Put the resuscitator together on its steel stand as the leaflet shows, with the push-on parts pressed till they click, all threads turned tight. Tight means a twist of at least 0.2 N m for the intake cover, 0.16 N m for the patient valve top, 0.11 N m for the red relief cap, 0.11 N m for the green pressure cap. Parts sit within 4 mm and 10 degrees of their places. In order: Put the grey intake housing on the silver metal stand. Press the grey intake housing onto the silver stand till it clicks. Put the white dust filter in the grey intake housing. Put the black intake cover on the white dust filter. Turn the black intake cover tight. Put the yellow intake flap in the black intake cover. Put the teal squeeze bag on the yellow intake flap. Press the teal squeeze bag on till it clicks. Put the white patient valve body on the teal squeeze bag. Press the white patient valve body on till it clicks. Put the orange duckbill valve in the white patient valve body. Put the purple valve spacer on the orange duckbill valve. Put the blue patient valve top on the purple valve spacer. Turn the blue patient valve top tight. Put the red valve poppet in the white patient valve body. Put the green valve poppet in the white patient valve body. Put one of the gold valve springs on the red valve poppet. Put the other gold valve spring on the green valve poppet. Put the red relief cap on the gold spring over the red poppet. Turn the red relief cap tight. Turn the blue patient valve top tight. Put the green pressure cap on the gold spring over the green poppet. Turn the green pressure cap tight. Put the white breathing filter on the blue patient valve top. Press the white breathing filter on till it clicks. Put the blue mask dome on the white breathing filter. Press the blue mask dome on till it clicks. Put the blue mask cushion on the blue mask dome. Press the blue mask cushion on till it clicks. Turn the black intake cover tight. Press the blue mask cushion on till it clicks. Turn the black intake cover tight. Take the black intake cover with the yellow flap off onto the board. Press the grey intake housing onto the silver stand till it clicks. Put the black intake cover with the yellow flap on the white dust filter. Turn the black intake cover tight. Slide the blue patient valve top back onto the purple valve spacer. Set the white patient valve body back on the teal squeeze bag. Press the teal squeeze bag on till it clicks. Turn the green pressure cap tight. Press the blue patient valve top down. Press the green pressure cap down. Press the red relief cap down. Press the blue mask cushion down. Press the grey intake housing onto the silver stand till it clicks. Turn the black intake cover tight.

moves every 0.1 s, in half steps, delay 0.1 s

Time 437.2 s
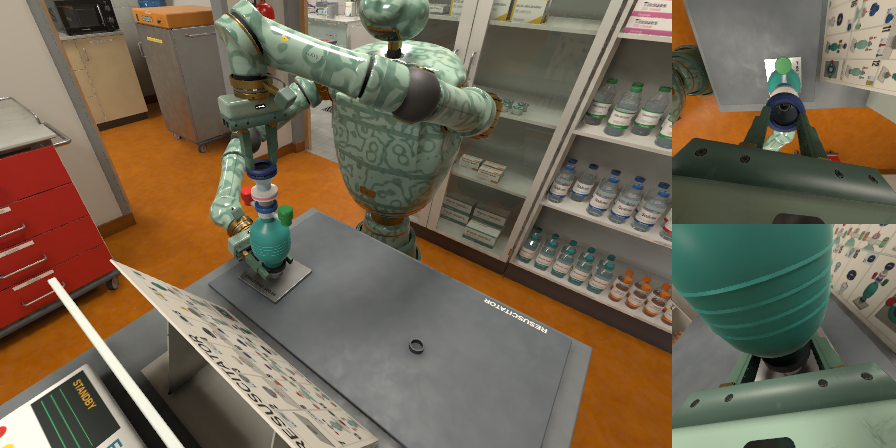C537 R472643394570531436433500426063e435605498 L468573398499600500418499443037e537541400

hold
hold
hold
L497516500
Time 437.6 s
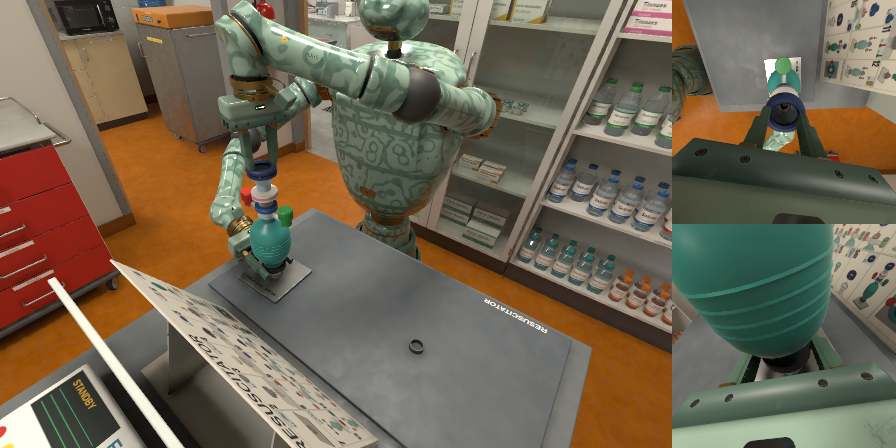C537 R472643394570531436433500426063e435605498 L468573397499600500418499443037e537541400

L499514501
L499512501
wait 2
L500510500
L500508500
hold
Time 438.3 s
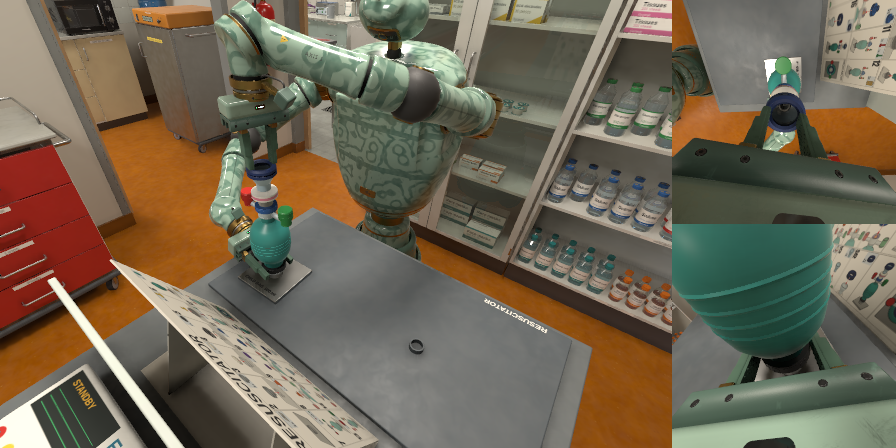C537 R472643394570531436433500426063e435605498 L468573398500600500418500443037e537541400

hold
L499506501
L499504501
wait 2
L501502501
L501500501
L500496500
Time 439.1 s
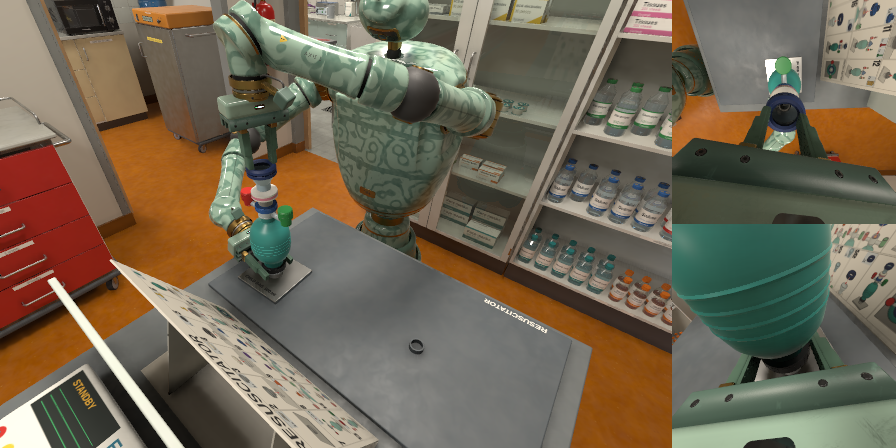C537 R472643394570531436433500426063e435605498 L468573398500600500418500443037e537540400

L501492501
L501492501
L501496501
hold
